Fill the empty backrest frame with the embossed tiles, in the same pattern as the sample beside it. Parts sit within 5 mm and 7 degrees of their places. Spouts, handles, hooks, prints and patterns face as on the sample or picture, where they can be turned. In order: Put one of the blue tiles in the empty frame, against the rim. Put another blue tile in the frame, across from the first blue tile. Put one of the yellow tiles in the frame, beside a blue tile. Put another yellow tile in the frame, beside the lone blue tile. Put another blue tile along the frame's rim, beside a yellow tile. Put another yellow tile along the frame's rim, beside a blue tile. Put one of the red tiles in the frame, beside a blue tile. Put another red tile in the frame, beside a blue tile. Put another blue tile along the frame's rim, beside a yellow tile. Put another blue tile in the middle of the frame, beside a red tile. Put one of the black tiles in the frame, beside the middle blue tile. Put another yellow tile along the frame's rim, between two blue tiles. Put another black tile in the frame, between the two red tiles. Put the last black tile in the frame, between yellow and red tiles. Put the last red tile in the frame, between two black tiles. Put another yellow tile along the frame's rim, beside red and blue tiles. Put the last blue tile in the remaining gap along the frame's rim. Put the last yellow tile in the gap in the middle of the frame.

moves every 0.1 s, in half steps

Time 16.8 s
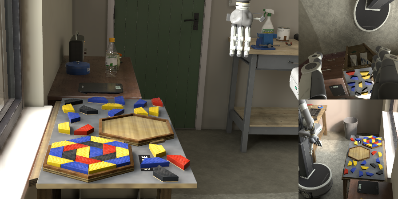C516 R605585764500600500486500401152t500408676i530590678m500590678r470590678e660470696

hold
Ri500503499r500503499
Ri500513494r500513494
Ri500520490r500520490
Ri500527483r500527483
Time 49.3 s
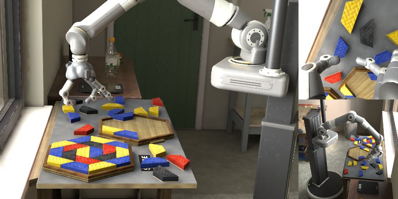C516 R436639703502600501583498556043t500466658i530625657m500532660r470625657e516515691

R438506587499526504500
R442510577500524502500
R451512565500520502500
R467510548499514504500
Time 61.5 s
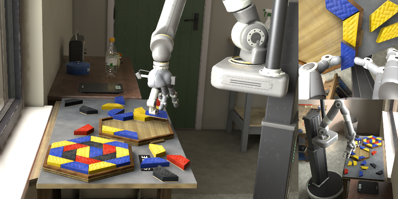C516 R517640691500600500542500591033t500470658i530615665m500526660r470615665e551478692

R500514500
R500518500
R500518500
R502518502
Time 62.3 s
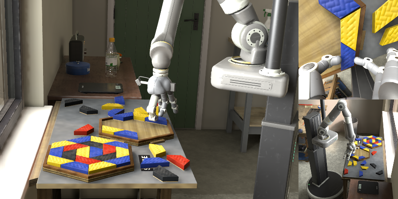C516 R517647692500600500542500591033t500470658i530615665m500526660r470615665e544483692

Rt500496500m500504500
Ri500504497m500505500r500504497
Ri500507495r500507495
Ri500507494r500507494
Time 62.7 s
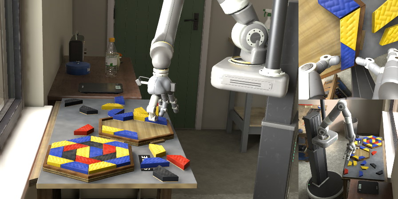C516 R517647692500600500542500591041t500466658i530619662m500531660r470619662e544483692

R500492500i500505495r500505495
R499482504500498500500i500505496r500505496
R498474518500494500500i500505496r500505496
R496468536500488500500
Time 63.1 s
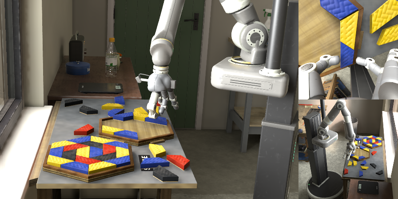C516 R517644693500600500540500592043t500466658i530622660m500532660r470622660e548480693

R493472562500478500500i500503497r500503497e525482555
R490480584500470500500e516490569
R487492597500466500500
R488502602500464500500
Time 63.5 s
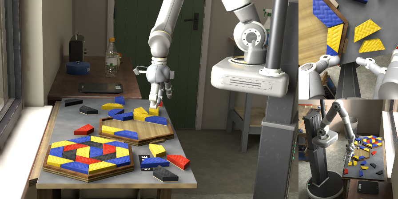C516 R515639710500600500519500598043t500465658i530624657m500532660r470624657e551478707

R490510594500464500500
R491512580500464500500
R494510556500464500500
R497506534502462500500
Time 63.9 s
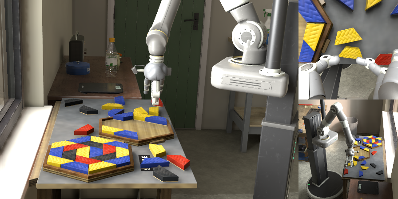C516 R513641728500600499491501600043t500465658i530625657m500532660r470625657e551481721

R497504516502450500500
R499502504500436500500
R500500500500422500500
R500498500500412500500
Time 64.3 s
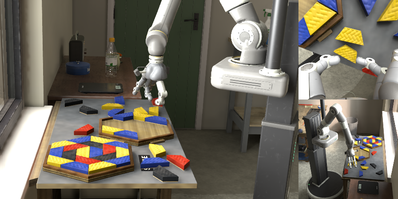C516 R512642730500600500445500584043t500465658i530625657m500532660r470625657e552482726

R500500498500406500500
R500500500500406500500
R502500500500418500500
R502500500500432500500
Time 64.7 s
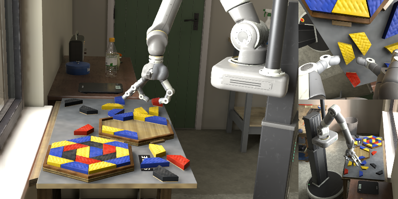C516 R512642730500600500404500530043t500465658i530625657m500532660r470625657e554483731

R502500500501450506500
R500500500502468511500
R500498498500484508500
R500500498500496502500
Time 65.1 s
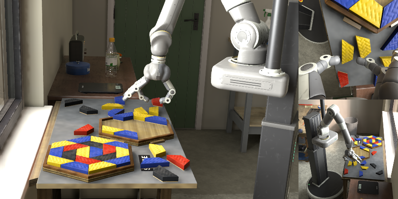C516 R513642730495600500400495502043t500465658i530625657m500532660r470625657e556482732

hold
hold
R502514502
R502530502500502500500
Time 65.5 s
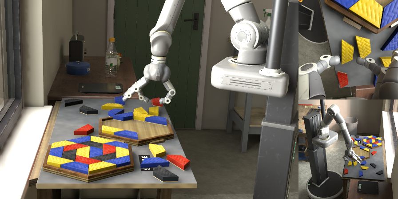C516 R513643730495600500400495502043t500465658i530625657m500532660r470625657e554483733

R500536502
R500534500t500506500m500496500
R502522500m500495500
R502510500t500506500m500495500
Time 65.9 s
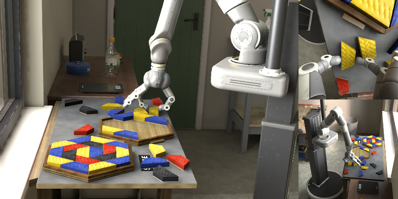C516 R513650730495600500400495503036t500469658i530625657m500529660r470625657e548487732

Rm500495500
Rt500498500m500499500
Rt500499500i500497503m500497499r500497503
Ri500493506r500493506
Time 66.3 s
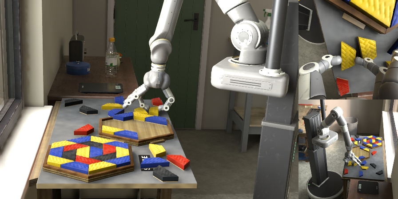C516 R513650730495600500400495503034t500470658i530625657m500527660r470625657e547487732

Rt500501499m500497499
R500498500t500502499
R500496500i500496503r500496503
R500490500i500496503r500496503e511494505
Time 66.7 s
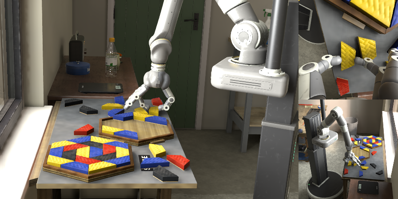C516 R513650730495600500400495503033t500470658i530617663m500526660r470617663e548487732

R500482498i500496503r500496503e519490506
R499472494500502500500e527482500
R499464485500506500500e529476490
R496460460500512500500e524474473
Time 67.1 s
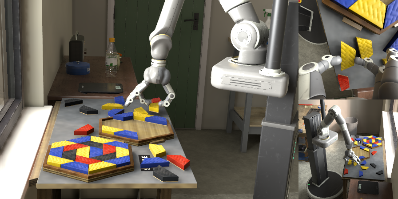C516 R513644728495600500400495505033t500470658i530614666m500526660r470614666e553483731

R493462437500520500500e516474454
R492472414500528500500e504478437
R492480398500532500500
R491490394500532500500
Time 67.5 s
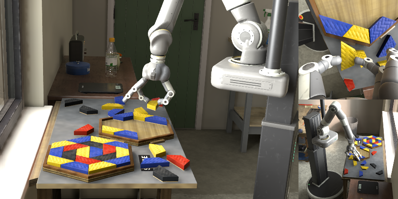C516 R511638714495600501403495522033t500470658i530614666m500526660r470614666e554478718

R491498394500532500500
R490500395498534500500
R491500394498534500500
R491500392498534500500
